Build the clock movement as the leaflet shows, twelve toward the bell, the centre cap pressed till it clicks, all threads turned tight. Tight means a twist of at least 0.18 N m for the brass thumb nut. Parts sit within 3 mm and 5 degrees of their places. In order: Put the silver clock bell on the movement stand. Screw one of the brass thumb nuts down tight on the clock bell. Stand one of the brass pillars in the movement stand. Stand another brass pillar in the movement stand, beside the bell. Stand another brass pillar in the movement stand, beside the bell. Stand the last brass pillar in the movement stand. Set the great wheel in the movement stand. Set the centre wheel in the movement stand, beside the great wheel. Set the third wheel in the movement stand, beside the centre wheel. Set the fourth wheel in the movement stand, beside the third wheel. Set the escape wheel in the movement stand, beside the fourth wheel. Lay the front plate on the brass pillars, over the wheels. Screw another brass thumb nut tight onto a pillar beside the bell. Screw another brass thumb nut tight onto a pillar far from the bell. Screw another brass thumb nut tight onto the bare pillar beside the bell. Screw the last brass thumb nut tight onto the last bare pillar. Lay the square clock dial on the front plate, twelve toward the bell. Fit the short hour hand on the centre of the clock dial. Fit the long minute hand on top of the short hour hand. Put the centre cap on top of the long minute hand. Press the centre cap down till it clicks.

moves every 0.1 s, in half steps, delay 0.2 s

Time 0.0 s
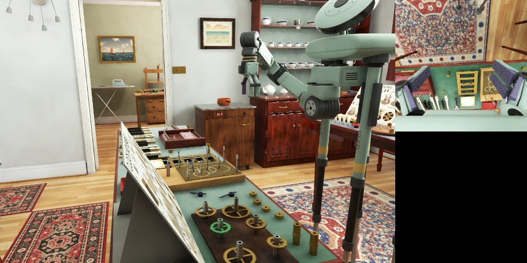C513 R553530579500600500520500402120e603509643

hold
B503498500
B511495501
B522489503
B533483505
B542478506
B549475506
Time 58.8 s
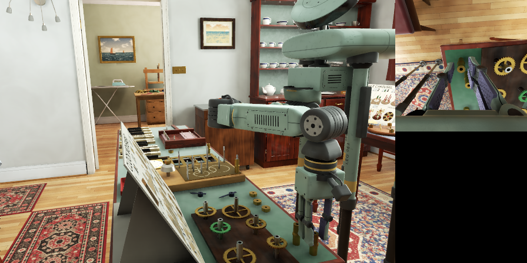C513 R560591394500600500402500480030e515535472

hold
R500500500
hold
hold
hold
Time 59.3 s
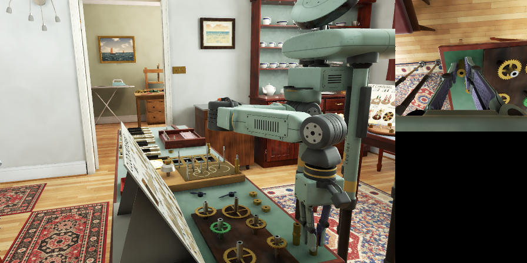C513 R560593394500600500402500480015e515535471

R500496500
R500476500
R500450500e501484502
R498416501
R495388508
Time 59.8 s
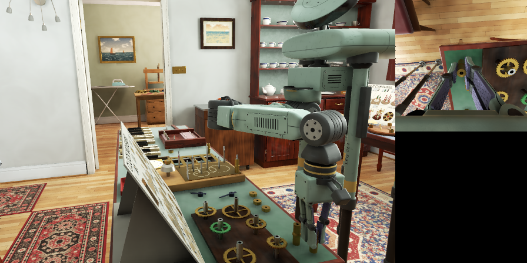C513 R560588394500600500402500480015e515534472

R480378526
R461386547e489422556
R441418573e476436584
R428446590e465466605
R417474603
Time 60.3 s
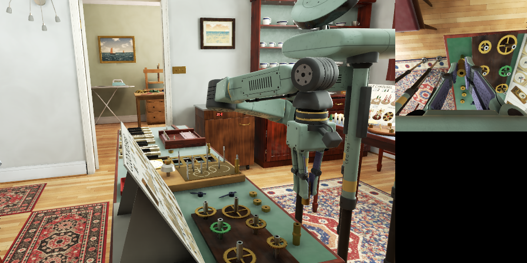C513 R553560403500600500402500480015e514517482

R415490607502500499500
R413500608e476494631
R412502609e488488635
R413502608
R416500609
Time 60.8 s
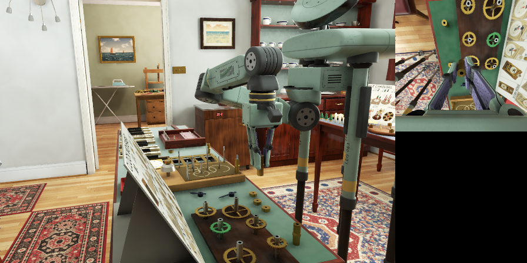C513 R531557430500600500402500480015e506516515

R413500608e519492624
R413500608e526492617
R413500608e528506609
R415502607e537498604
R415504607e542492594
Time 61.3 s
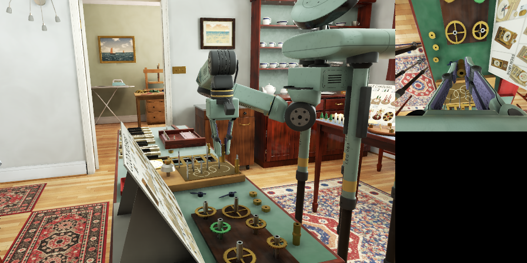C513 R509557458500600500402500480015e510517546

R417504606
R423514597e537508569
R433522582e535496554
R454532556e524500537
R476536531
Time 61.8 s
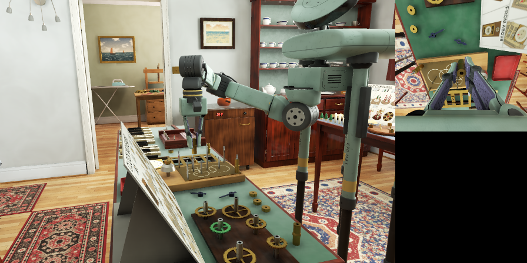C513 R489560484501600500402501480015e520517566

R492526510
hold
hold
hold
R500506500
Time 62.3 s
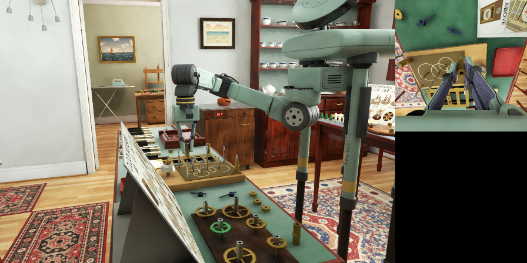C513 R486565488500600500402500480015e522519569

R500512500
R500516500
R500516500
hold
hold
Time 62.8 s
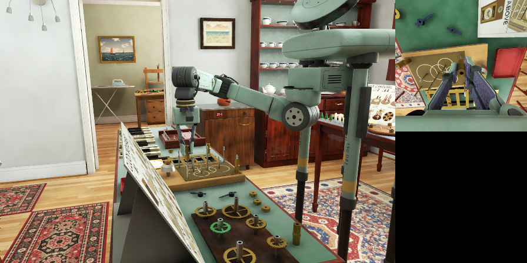C513 R486568488500600500402500480015e521520570

hold
hold
R500510500500502500500
R500520500500508500500
R500520500500524500500
R500514500500538500500
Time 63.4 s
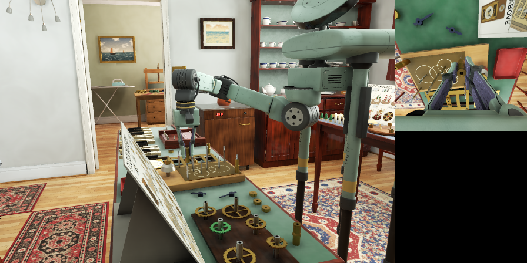C513 R486570488500600500402500483015e521521570

R500508500500544500500
R500508500500546500500
R500510500500546500500
R502512499500544500500
R502516499500536500500
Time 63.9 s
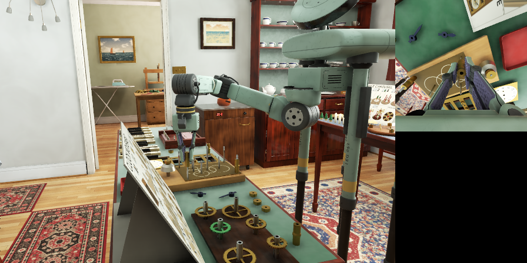C513 R486573488500600500402500521015e522519570

R500524500500526500500
R500536500
R500546500498504501500
R500540500
R500526500500500500511
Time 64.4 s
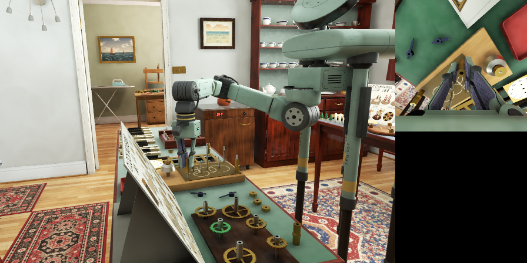C513 R486581488500600500408500540015e522521571

R500514500
hold
hold
R500494500
R500476500
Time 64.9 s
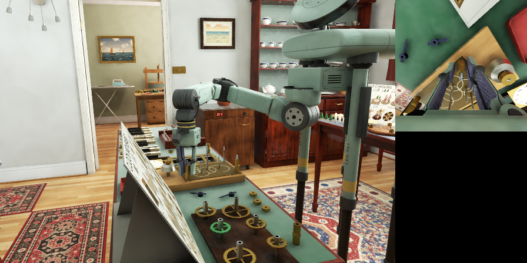C513 R486585488500600500408500540026e521523571

R502452499
R507420491500498500500
R517402478500496500500
R543414446500488500500
R570446414500480500504
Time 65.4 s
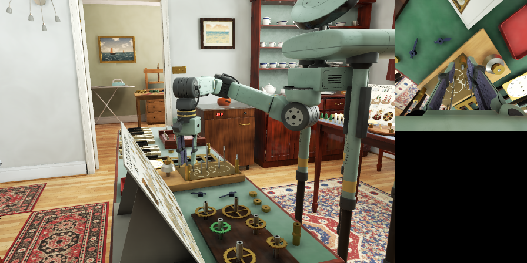C513 R487570486500600500408500539026e523516569

R584478396502474499500
R585492393500474500500
R584498396500476500500
R585500393499476498500e453518402
R585502393499474498500e454528392
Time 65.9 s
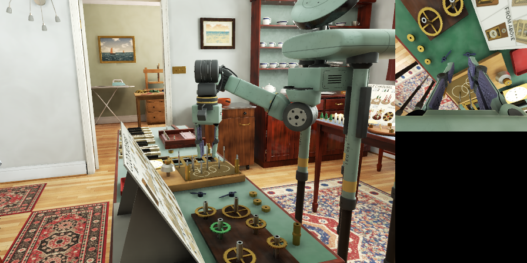C513 R507562461499600501402499519030e515508550

R585502393499474498500e469512386
R588500394500474500500
R588500394500476500500
R583502394497476499500
R583502394497474499500
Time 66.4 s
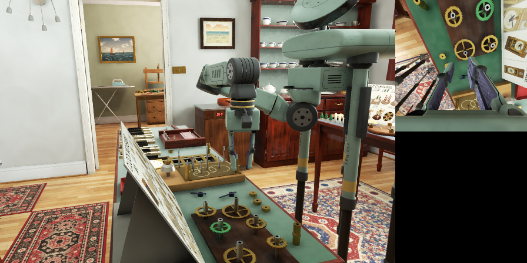C513 R530563433500600501400500496030e508510519

R584510396497474499500
R578522402499478498500
R562542421499482498500
R544558441498486501500
R523560468498492501500
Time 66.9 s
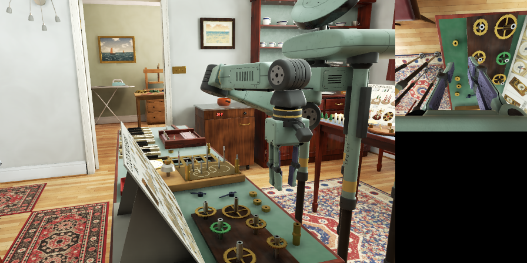C513 R551567407500600501403501475030e513511489

R509552488
R501532497
hold
R500500500
hold
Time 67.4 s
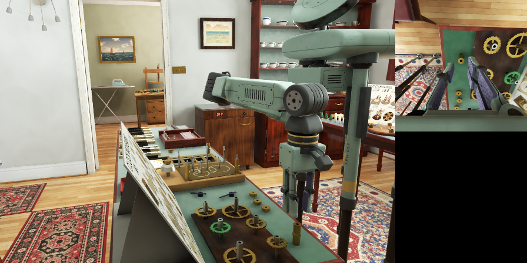C513 R554577403500600501404500472030e514516483

hold
hold
R498500501
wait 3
R500520500
R502540499
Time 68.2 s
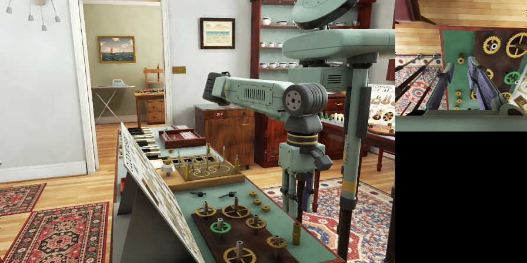C513 R554578403500600500404500472030e514516484

R503556501
R500558500
R501550502
R500536500497500499470
R500518500
